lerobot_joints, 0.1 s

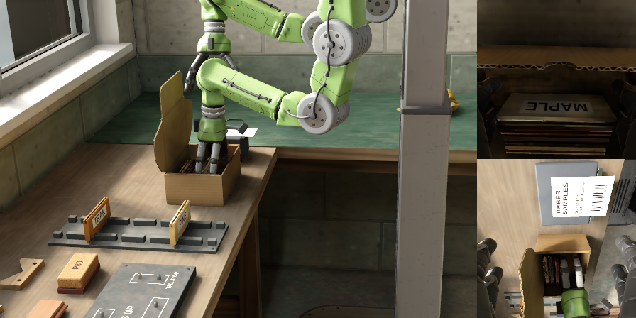R joints 2 -30 82 62 79 -151 -112, 446 -146 215, 0 25 -97, -100 0 0, 126, tips 18 -74 147, 18 74 147, -18 74 147, -18 -74 147. L joints -22 -5 9 102 133 127 66, 413 71 51, 8 0 -100, 0 100 0, 121, tips 18 69 147, 18 -69 147, -18 -70 146, -18 71 145. Torso joints 759. Base. Camera -35 1810 745, 20 -92 -35, -98 -19 -5
{"right_j1.pos": 1.9, "right_j2.pos": -29.6, "right_j3.pos": 81.8, "right_j4.pos": 62.5, "right_j5.pos": 79.2, "right_j6.pos": -151.4, "right_j7.pos": -112.1, "right_grip.pos": 100, "right_thumb_x.pos": 18.4, "right_thumb_y.pos": -73.8, "right_thumb_z.pos": 146.7, "right_index_x.pos": 18.4, "right_index_y.pos": 73.7, "right_index_z.pos": 146.7, "right_middle_x.pos": -18.4, "right_middle_y.pos": 73.7, "right_middle_z.pos": 146.7, "right_ring_x.pos": -18.4, "right_ring_y.pos": -73.7, "right_ring_z.pos": 146.7, "left_j1.pos": -22.0, "left_j2.pos": -5.1, "left_j3.pos": 9.1, "left_j4.pos": 102.0, "left_j5.pos": 133.2, "left_j6.pos": 127.2, "left_j7.pos": 66.2, "left_grip.pos": 96, "left_thumb_x.pos": 18.4, "left_thumb_y.pos": 68.7, "left_thumb_z.pos": 147.0, "left_index_x.pos": 18.4, "left_index_y.pos": -68.5, "left_index_z.pos": 146.6, "left_middle_x.pos": -18.4, "left_middle_y.pos": -70.1, "left_middle_z.pos": 145.9, "left_ring_x.pos": -18.4, "left_ring_y.pos": 71.2, "left_ring_z.pos": 145.5, "t1.pos": 759.4, "forward.pos": 0.0, "left.pos": 0.0, "turn_left.pos": 0.0}

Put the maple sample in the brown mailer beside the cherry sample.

{"right_j1.pos": 1.9, "right_j2.pos": -29.5, "right_j3.pos": 81.7, "right_j4.pos": 62.5, "right_j5.pos": 79.2, "right_j6.pos": -151.4, "right_j7.pos": -112.1, "right_grip.pos": 100, "right_thumb_x.pos": 18.4, "right_thumb_y.pos": -73.8, "right_thumb_z.pos": 146.7, "right_index_x.pos": 18.4, "right_index_y.pos": 73.6, "right_index_z.pos": 146.7, "right_middle_x.pos": -18.4, "right_middle_y.pos": 73.6, "right_middle_z.pos": 146.7, "right_ring_x.pos": -18.4, "right_ring_y.pos": -73.6, "right_ring_z.pos": 146.7, "left_j1.pos": -21.9, "left_j2.pos": -5.3, "left_j3.pos": 9.2, "left_j4.pos": 102.1, "left_j5.pos": 133.2, "left_j6.pos": 127.2, "left_j7.pos": 66.1, "left_grip.pos": 96, "left_thumb_x.pos": 18.4, "left_thumb_y.pos": 68.6, "left_thumb_z.pos": 147.1, "left_index_x.pos": 18.4, "left_index_y.pos": -68.8, "left_index_z.pos": 146.7, "left_middle_x.pos": -18.4, "left_middle_y.pos": -48.1, "left_middle_z.pos": 149.9, "left_ring_x.pos": -18.4, "left_ring_y.pos": 46.7, "left_ring_z.pos": 150.5, "t1.pos": 759.5, "forward.pos": -0.1, "left.pos": 0.1, "turn_left.pos": 0.0}
